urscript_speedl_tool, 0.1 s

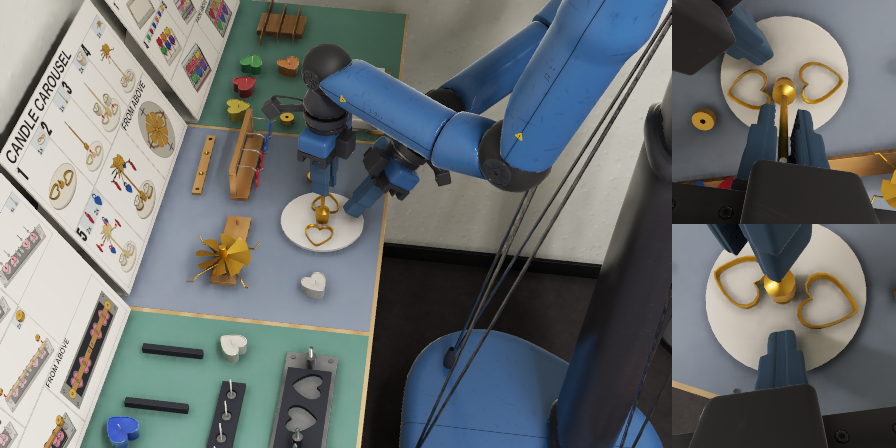R 63 1107 1155, -60 78 -19, -30 0 95, 0. L 10 1041 1143, 0 100 0, -45 0 -89, 16. Base. Camera 1954, 2 70 71, 100 -3 0

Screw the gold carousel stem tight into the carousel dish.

speedl(in_tool([0.000, 0.000, 0.000, 0.00, 0.00, 0.00]), a=5) # right
rq_move(255) # right
speedl(in_tool([0.003, -0.005, 0.008, 0.01, 0.00, -1.68]), a=5) # left
rq_move(198) # left
set_base([0.000, 0.000, 0.00])
